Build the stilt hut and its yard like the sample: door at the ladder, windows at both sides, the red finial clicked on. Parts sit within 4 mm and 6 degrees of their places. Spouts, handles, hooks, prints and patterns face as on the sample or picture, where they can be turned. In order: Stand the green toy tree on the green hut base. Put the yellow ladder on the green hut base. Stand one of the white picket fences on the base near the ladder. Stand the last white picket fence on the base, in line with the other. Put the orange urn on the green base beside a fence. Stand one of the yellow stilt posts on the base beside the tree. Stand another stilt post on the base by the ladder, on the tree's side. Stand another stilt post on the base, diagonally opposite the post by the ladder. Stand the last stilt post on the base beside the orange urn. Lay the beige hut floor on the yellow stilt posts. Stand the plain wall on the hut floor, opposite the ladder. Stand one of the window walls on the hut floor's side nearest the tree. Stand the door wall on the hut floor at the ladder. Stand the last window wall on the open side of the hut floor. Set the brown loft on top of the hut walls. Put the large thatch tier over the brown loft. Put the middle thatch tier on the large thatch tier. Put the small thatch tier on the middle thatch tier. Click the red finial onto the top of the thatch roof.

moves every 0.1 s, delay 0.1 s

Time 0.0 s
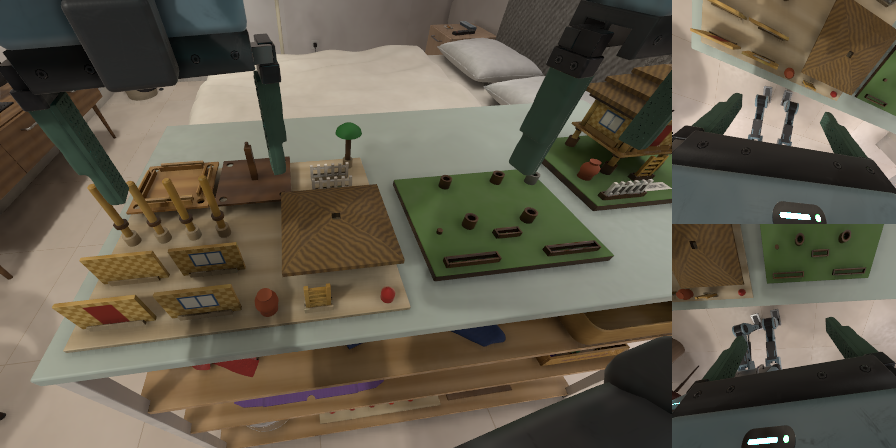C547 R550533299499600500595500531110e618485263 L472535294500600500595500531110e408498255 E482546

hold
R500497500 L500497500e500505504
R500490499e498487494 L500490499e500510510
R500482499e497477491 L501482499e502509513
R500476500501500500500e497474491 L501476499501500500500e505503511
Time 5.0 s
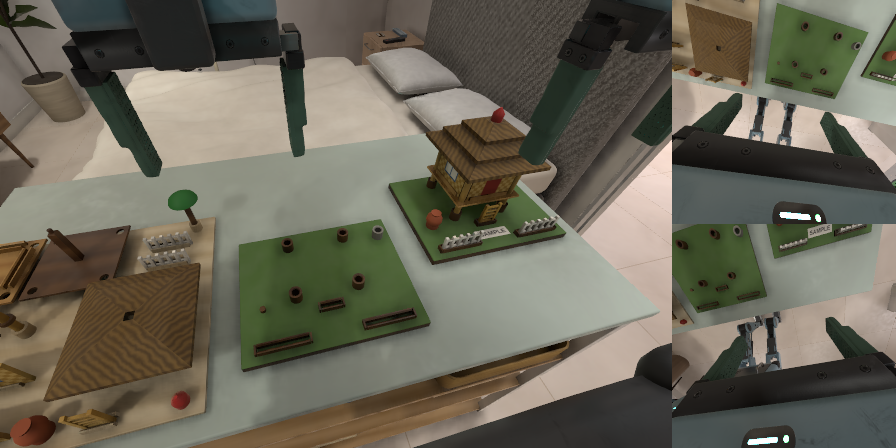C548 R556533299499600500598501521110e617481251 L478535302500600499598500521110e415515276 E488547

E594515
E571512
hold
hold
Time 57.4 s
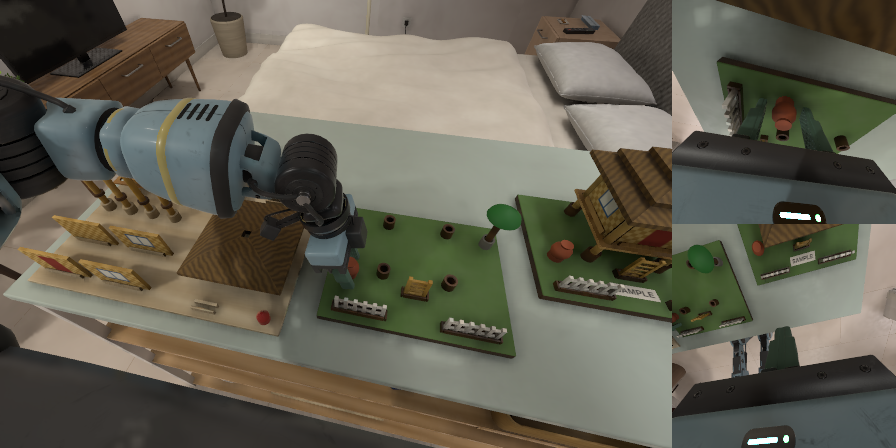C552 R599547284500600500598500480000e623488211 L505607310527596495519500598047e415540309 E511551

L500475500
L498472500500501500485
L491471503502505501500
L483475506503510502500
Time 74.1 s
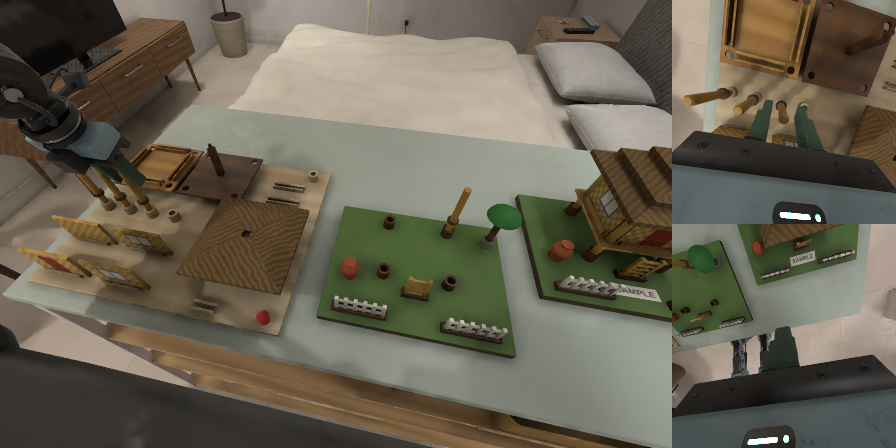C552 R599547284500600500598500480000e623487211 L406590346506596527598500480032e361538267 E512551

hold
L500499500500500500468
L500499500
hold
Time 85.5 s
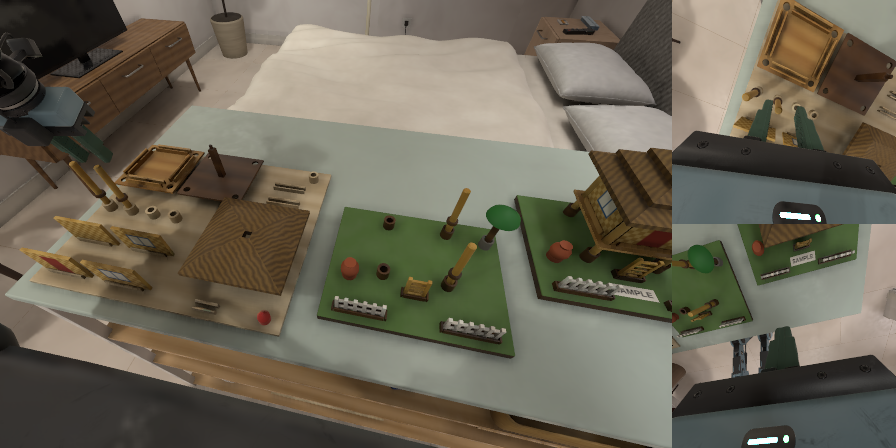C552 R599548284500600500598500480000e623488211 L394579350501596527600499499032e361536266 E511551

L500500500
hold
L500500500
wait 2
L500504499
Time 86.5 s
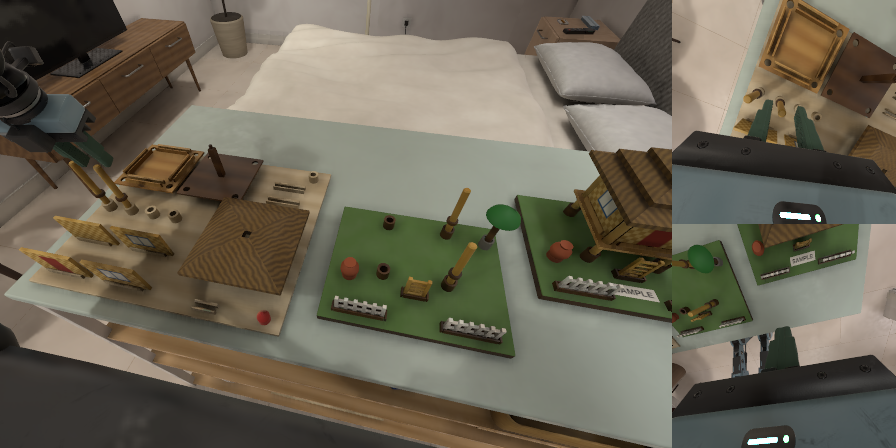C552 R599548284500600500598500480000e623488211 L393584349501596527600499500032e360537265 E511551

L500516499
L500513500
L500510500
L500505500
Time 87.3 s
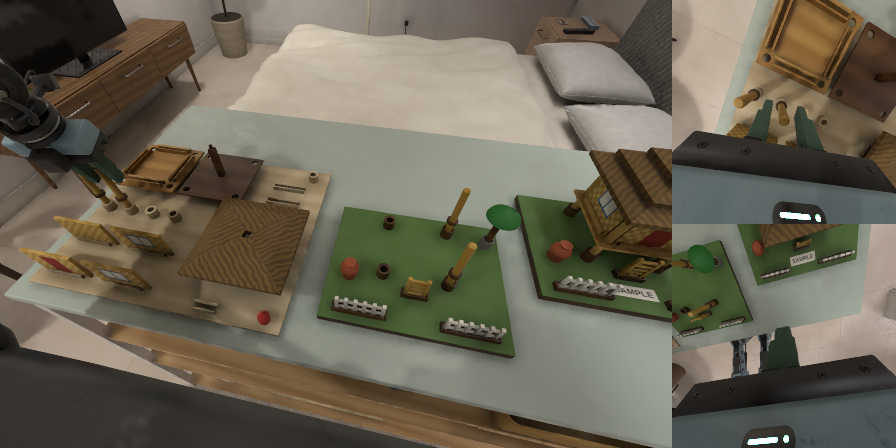C552 R599548284500600500598500480000e623488211 L393591349501596528600499500032e360538265 E511551

hold
hold
hold
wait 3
L500492500
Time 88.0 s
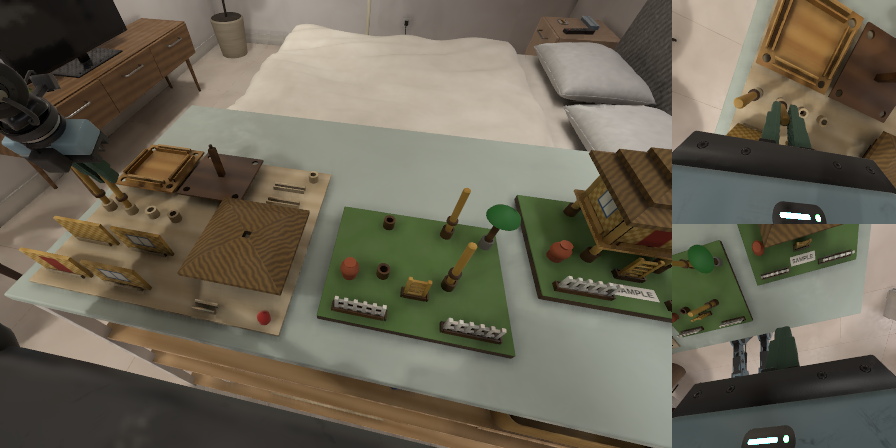C552 R599548284500600500598500480000e623488211 L393591349501596528600499500011e360538265 E512551

L500484500
L501478500
L504477500
L512478499
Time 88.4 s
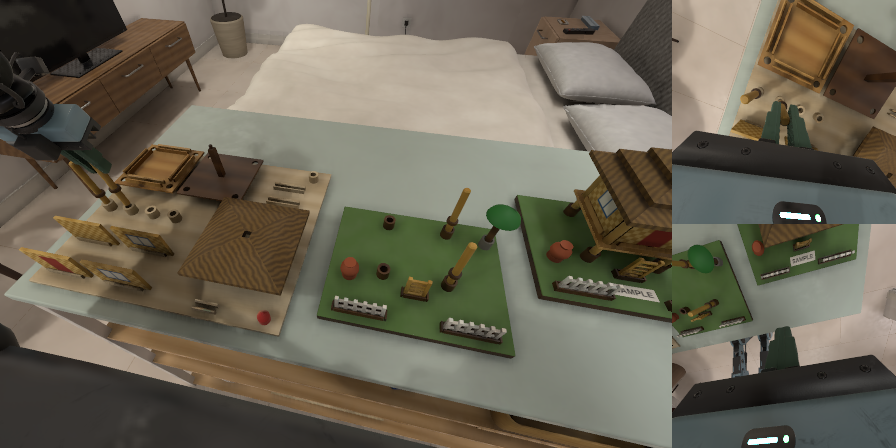C552 R599548284500600500598500480000e623488211 L394583349501596528600499500011e360537265 E512551

L521480498
Re499500500 L533485497e508491513
L544489497e511490518
L549490496e514492522
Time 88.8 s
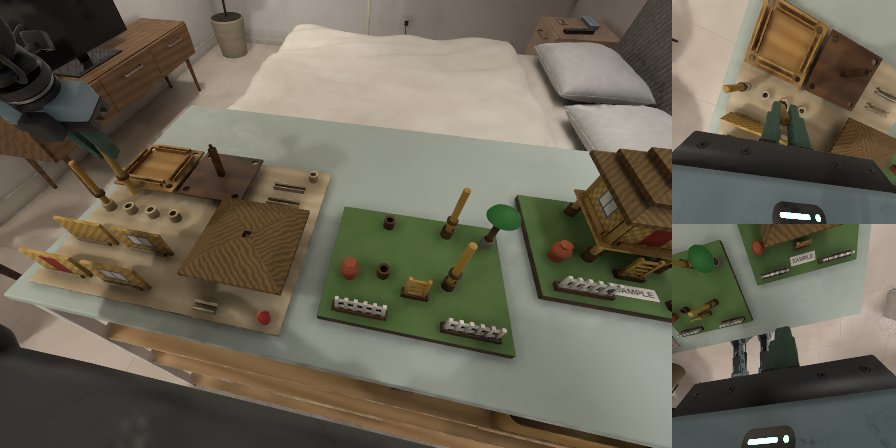C552 R599547284500600500598500480000e623487211 L408575348501596528600500500011e364533271 E512551

L550491496e517491524
L551491496e519490525
L550491495e521490525
L551493495e523490525
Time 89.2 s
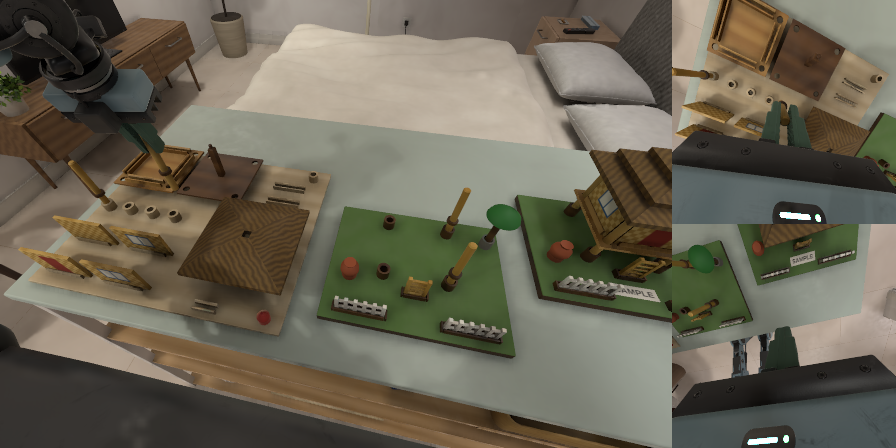C552 R599547284500600500598500480000e623487211 L427572346500596528600500500011e369530279 E512551

L551494496e527489526
L551496496e530490526
L551498496e532491525
L551499496e534492524
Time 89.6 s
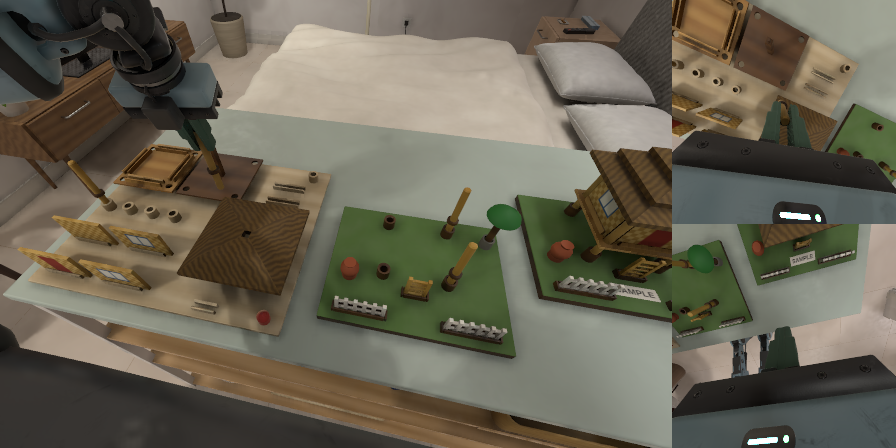C552 R599547284500600500598500480000e623487211 L449569344500596527600500500011e381525290 E512551

L551499497e537492523
L551500496e539493521
L551501496e540495519
L551501496500500500500e543495517
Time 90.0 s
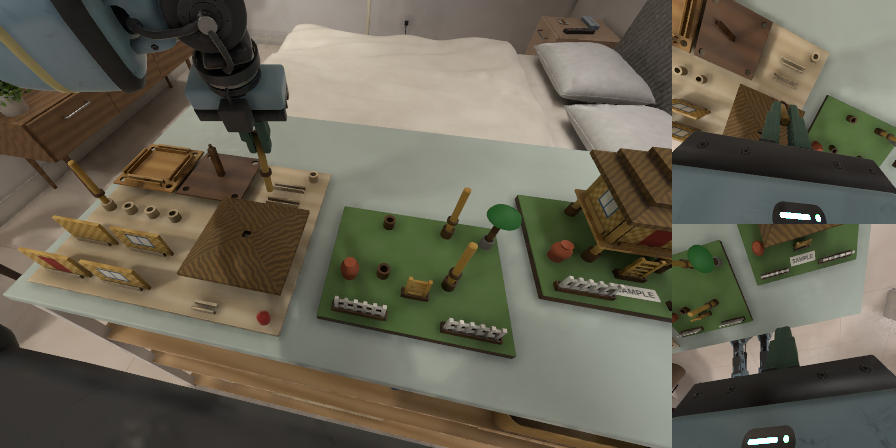C552 R599547284500600500598500480000e623487211 L475569342500596527600500500011e402521303 E512551

L551502496e545497515
L550506496e544498512
L549510496
L548514496
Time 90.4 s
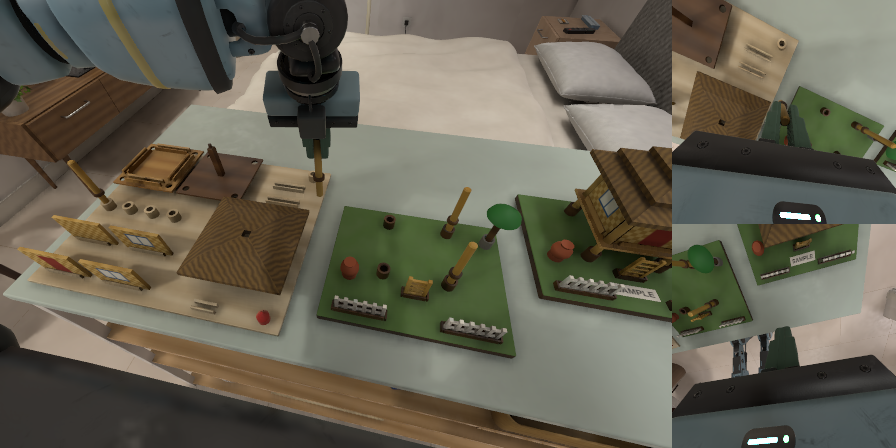C552 R599547284500600500598500480000e623487211 L494571341500596527600500500011e418520307 E511551

L548517496
L546517496
L542516496
L533512497
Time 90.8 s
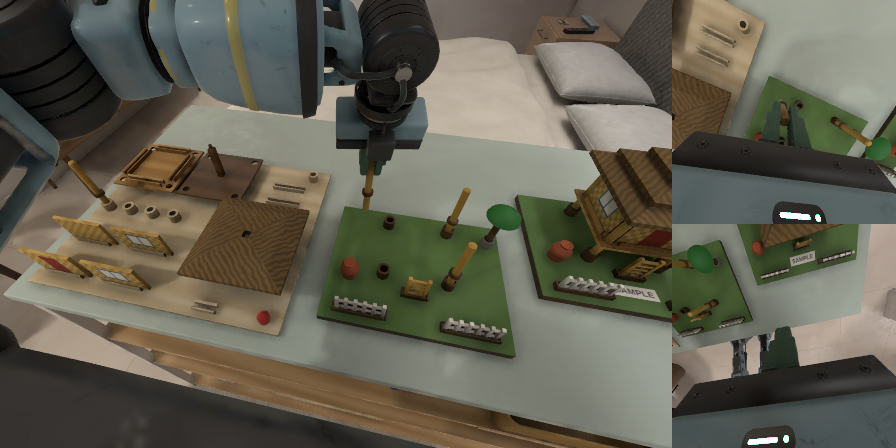C552 R599547284500600500598500480000e623487211 L515578339500596527600500500011e438523310 E511551

L524509498
L514505499
L508503500
L503501500
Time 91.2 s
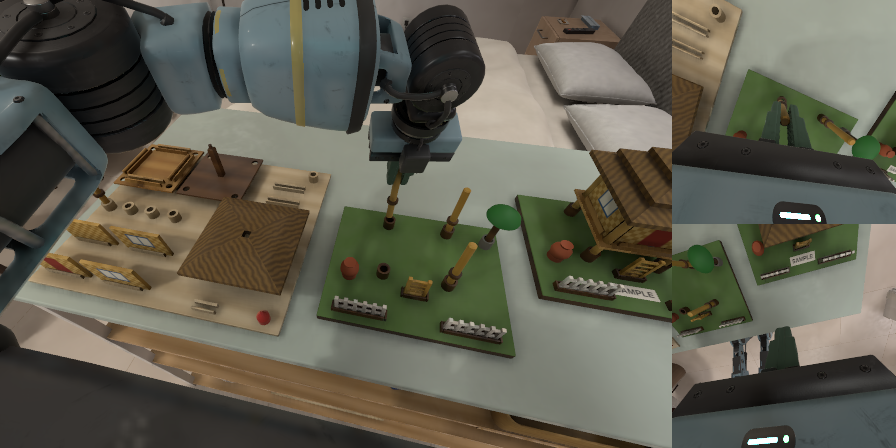C552 R599547284500600500598500480000e623487211 L525582339500596527600500500011e450526309 E511551

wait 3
L500500500
hold
hold
L500501500
L500503500
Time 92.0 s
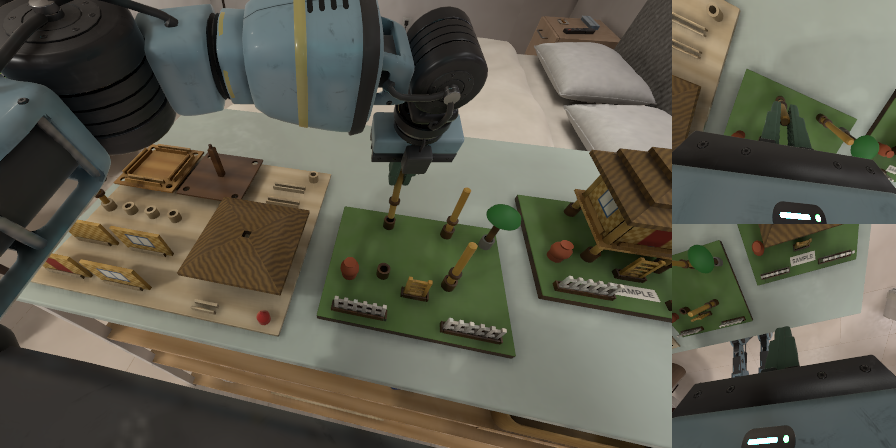C552 R599547284500600500598500480000e623487211 L525582339500596527600500500011e450526309 E512551

L500505500
L500505500
L500505500500499500500
L500505500
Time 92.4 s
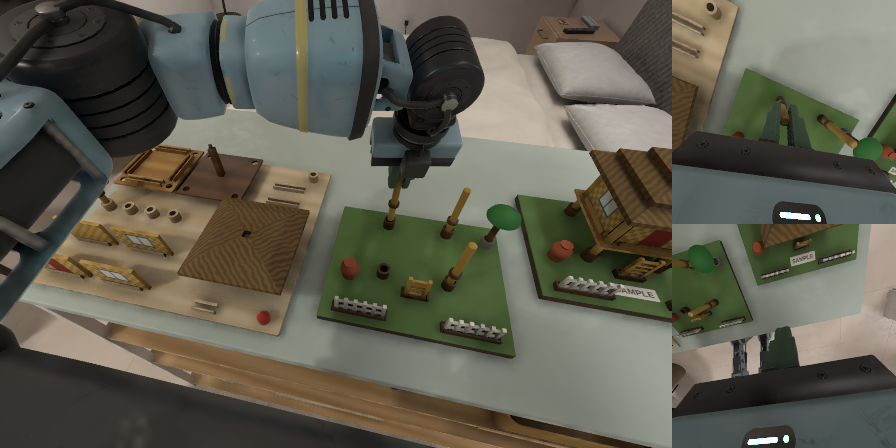C552 R599547284500600500598500480000e623487211 L525584339500596527600500500011e450527309 E511551

L500505500
L500505500
L500505500
L500505499
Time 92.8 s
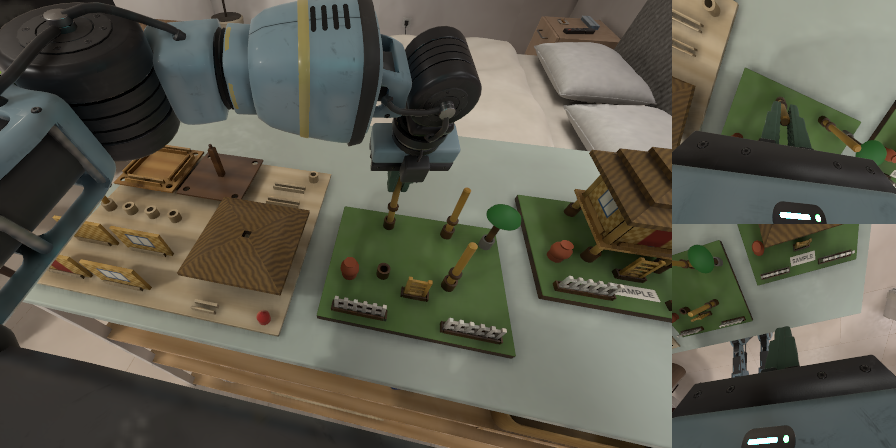C552 R599547284500600500598500480000e623487211 L525586339500596527600500501011e450528309 E511551

L500506499
L500506500
L500505500
L500504500
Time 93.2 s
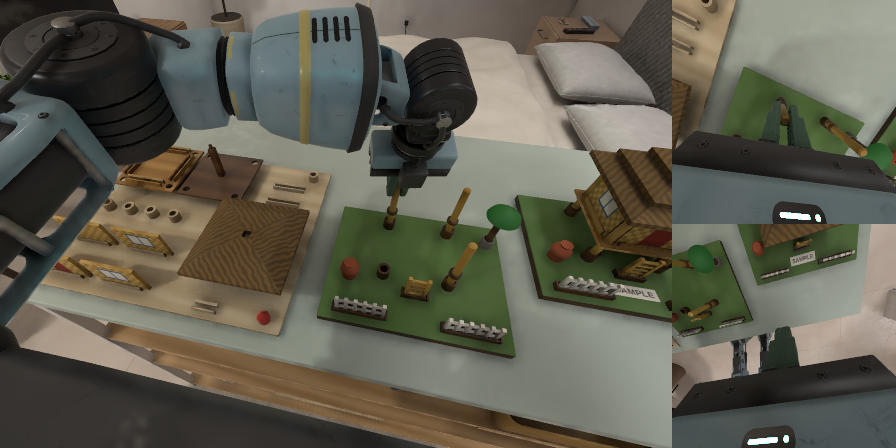C552 R599547284500600500598500480000e623487211 L525589339500596527600500501011e450530309 E512551

L500503500
L500503500
hold
hold
L500500500
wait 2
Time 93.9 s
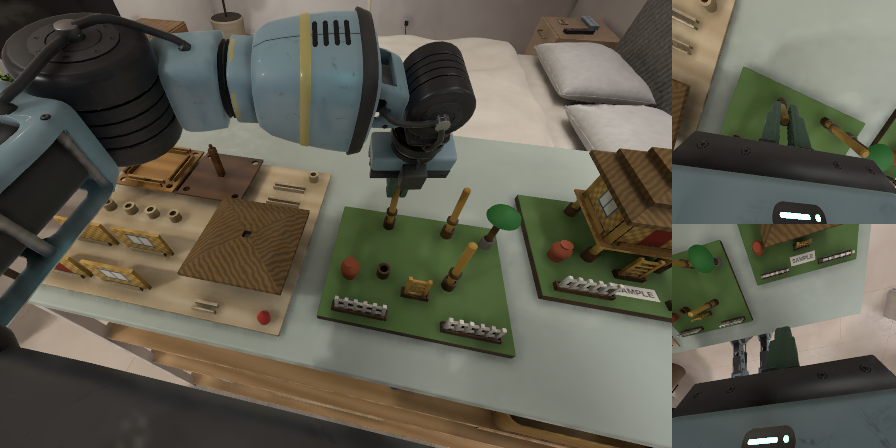C552 R599547284500600500598500480000e623487211 L525589339500596527600500501011e450530310 E512551

hold
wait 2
L500500500500500500517
hold
hold
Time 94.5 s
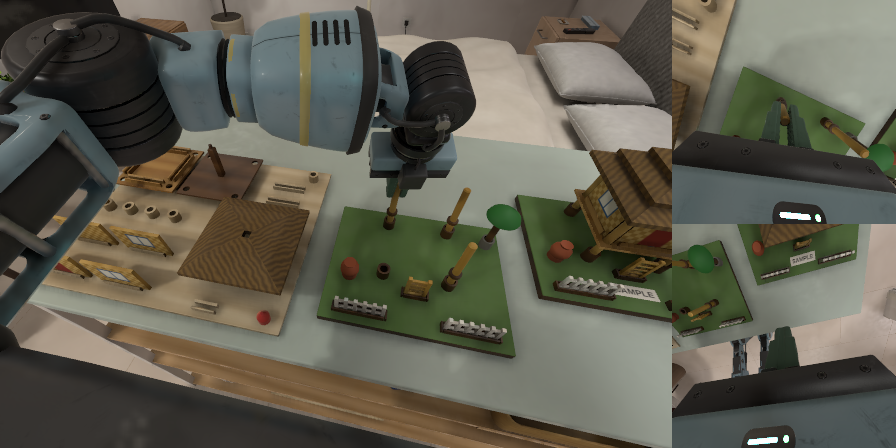C552 R599547284500600500598500480000e623487211 L525589339500596527600500501024e450530310 E512551

hold
hold
hold
hold
